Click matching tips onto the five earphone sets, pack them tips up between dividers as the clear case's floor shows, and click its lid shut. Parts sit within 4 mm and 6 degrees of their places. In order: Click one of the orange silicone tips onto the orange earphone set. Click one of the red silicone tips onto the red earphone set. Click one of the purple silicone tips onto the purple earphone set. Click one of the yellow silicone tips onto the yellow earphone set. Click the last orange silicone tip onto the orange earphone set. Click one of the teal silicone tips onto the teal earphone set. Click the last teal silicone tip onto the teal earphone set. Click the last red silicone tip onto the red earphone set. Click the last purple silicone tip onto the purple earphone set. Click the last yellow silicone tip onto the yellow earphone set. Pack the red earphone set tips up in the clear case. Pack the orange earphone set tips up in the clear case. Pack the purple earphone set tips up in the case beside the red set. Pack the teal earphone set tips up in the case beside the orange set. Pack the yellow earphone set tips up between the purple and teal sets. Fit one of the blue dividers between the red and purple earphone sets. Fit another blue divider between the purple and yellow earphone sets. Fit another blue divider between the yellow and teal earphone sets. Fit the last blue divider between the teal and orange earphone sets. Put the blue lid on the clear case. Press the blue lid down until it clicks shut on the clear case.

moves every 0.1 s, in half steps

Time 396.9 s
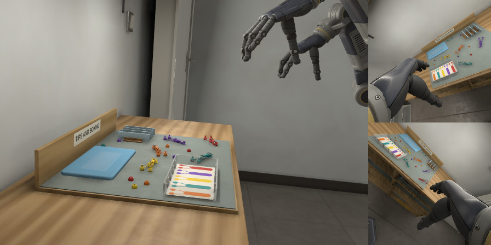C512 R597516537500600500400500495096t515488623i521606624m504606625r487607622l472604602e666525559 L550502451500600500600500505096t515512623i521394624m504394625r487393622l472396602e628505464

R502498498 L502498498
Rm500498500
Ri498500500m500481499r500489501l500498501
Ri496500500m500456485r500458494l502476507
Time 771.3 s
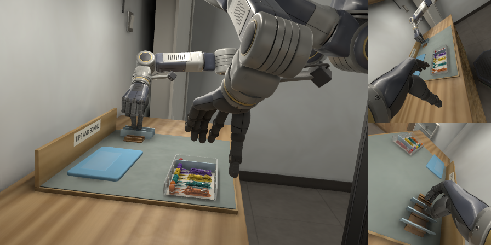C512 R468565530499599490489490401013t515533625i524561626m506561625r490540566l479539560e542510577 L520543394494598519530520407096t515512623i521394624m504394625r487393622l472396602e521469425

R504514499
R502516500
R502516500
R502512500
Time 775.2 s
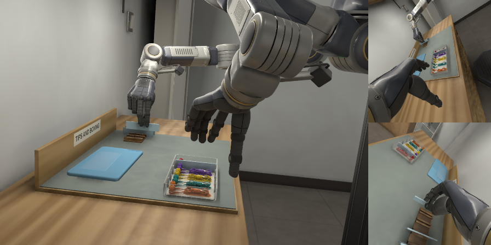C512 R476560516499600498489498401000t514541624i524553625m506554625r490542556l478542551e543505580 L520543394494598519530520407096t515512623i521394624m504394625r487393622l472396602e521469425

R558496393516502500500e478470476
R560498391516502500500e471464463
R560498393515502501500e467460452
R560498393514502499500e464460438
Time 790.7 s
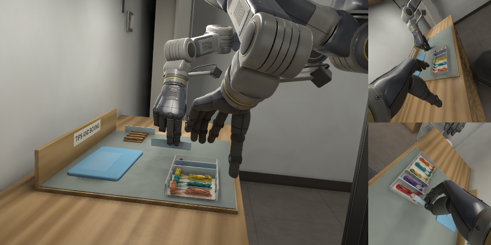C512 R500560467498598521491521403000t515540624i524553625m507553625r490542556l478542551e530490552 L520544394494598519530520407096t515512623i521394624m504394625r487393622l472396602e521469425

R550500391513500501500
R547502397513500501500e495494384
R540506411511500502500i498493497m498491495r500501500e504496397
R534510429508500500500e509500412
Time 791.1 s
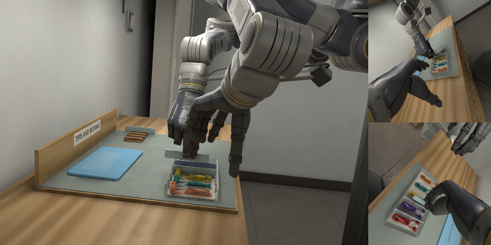C512 R509560444497595530491530405000t515540624i524553625m507553625r490543556l478542551e529488527 L520544393494598519530520407096t515512623i521394624m504394625r487393622l472396602e521469425

R525510454506500501500e510506443
R515506474
R508504490
hold
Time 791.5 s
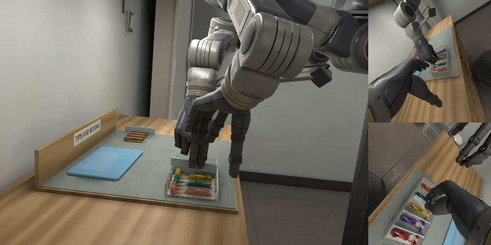C512 R513562437497594533490533406000t515541624i524554625m505553625r490543556l478542551e530489519 L520544394494598519530520407096t515512623i521394624m504394625r487393622l472396602e521469425

hold
hold
hold
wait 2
R503500503500496500500
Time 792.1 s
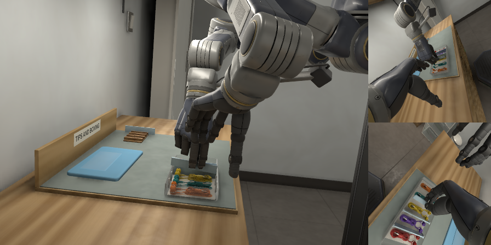C512 R513562437497594533491533406000t515541624i524554625m505553625r490543556l478542551e530489519 L520544394494598519530520407096t515512623i521394624m504394625r487393622l472396602e521469425

R503500503500492500500
R501506504
R502512502
R504510501
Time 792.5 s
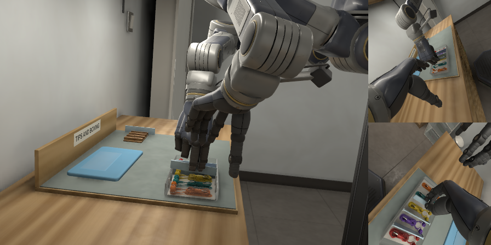C512 R513564437496594533494533406000t515541624i524554625m505553625r490543556l478542551e530491519 L520544394494598519530520407096t515512623i521394624m504394625r487393622l472396602e521469425

hold
R507498503
R507498503
R502502502499500494500
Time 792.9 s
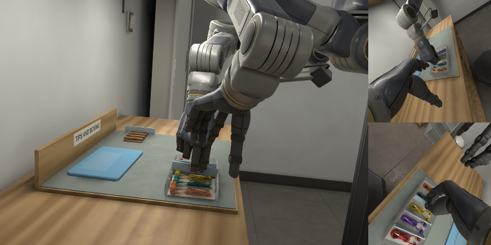C512 R513564437496594533494533406000t515541624i524554625m505553625r490543556l478542551e530491519 L520544394494598519530520407096t515512623i521394624m504394625r487393622l472396602e521469425

R498504502500500490500
R498504502
R500504500500500498500
R502502500
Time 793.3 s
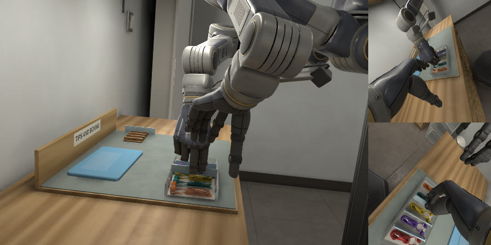C512 R513565437501594533495533406000t515541624i523554625m505553625r490543556l478542551e530493518 L520544394494598519530520407096t515512623i521394624m504394625r487393622l472396602e521469425

hold
R502502500498500500500
R502500500496500501500
R503498505486500501500t501517493m500492496
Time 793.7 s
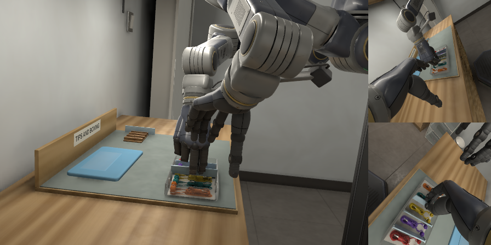C512 R513566436500595530495530405000t515541624i523554625m505553625r490543556l478542551e530494519 L520544394494598519530520407096t515512623i521394624m504394625r487393622l472396602e521469425

R502498510474500502500e489506560
R503498514466500503500
R503498516464500504500
R503500516464500504500
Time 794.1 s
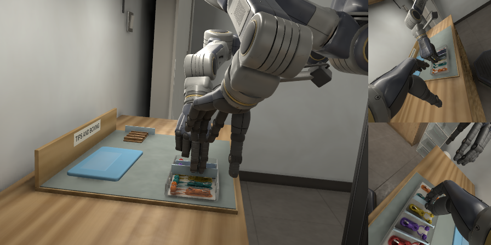C512 R513566438498600506495506400000t514541624i523554625m506553625r490543556l478542551e528496534 L520543394494598519530520407096t515512623i521394624m504394625r487393622l472396602e521469425

R503502516466500503500
R502500510480500500500
hold
R502498502498500500500
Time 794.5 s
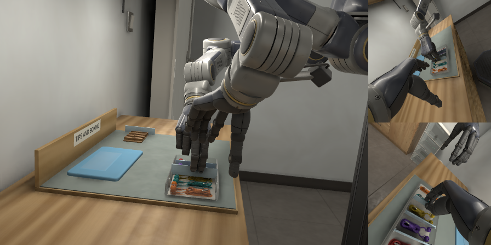C512 R513566439498600493495493400000t514541624i523554625m506553625r490543556l478542551e529502543 L520543394494598519530520407096t515512623i521394624m504394625r487393622l472396602e521469425

hold
hold
hold
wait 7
R502500502
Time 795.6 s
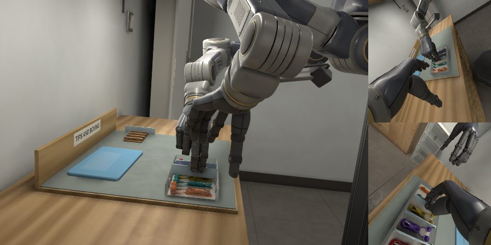C512 R513566439497600493495493400000t514541624i523554625m506553625r490543556l478542551e529502544 L520544394494598519530520407096t515512623i521394624m504394625r487393622l472396602e521469425

R503506503
R503510503498500500500
R501510504
R501510504498500500500
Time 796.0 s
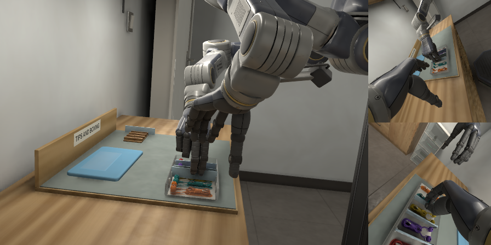C512 R513568439498600492495492400000t514541624i523554625m506553625r490543556l478542551e529504544 L520544394494598519530520407096t515512623i521394624m504394625r487393622l472396602e521469425

hold
hold
hold
hold
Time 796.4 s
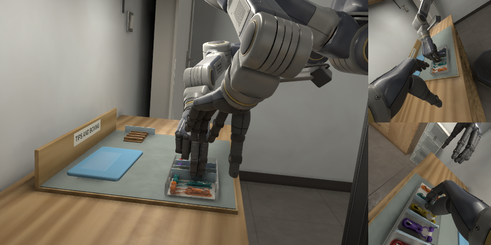C512 R513569440497600492495492400000t514541624i523554625m506553625r490543556l478542551e529505544 L520544394494598519530520407096t515512623i521394624m504394625r487393622l472396602e521469425

hold
R504498499
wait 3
Rt500508497i499496499m500495498
Rt500499500i500499500m500499500
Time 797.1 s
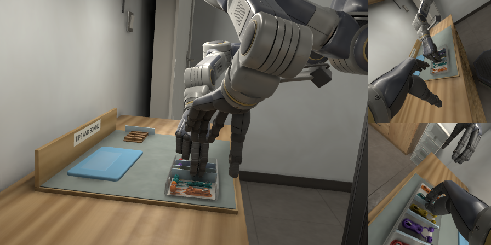C512 R513569439497600492495492400000t514540624i523554625m506553625r490543556l478542551e529505544 L520544394494598519530520407096t515512623i521394624m504394625r487393622l472396602e521469425

Rt500499500i500501500m500502500
Rt500498500i500503500m500503500
Rt500497500i500504500m500504500
Rm500503500
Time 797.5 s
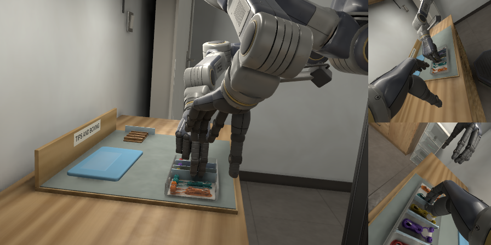C512 R513569439497600492495492400004t514537624i524557626m506556625r490543556l478542551e529505544 L520544394494598519530520407096t515512623i521394624m504394625r487393622l472396602e521469425

Rr500499502l500499501
Rm500501500r500498503l500498504
Rr500497505l501498506
Rt501499500r500499506l500500504
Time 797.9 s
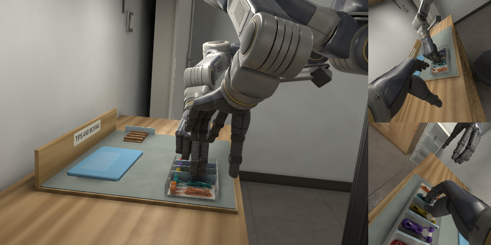C512 R513569439497600492495492400008t514536624i524558626m506558625r490541559l478540554e529505544 L520544394494598519530520407096t515512623i521394624m504394625r487393622l472396602e521469425

Rr500499505l501500502
Rr500500504l500500502
R502496502
R502488502r500500502l500500502e500492500
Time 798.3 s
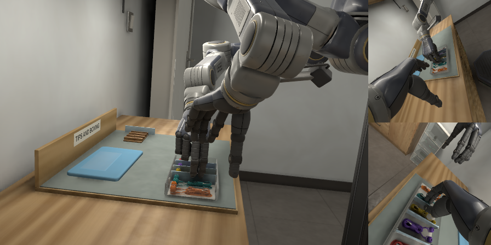C512 R513569439497600492495492400009t515535624i524558626m506558626r490540565l478540557e529505544 L520544394494598519530520407096t515512623i521394624m504394625r487393622l472396602e521469425

R502480502e498482502
R502472502
R502476502l501500501
R502486502
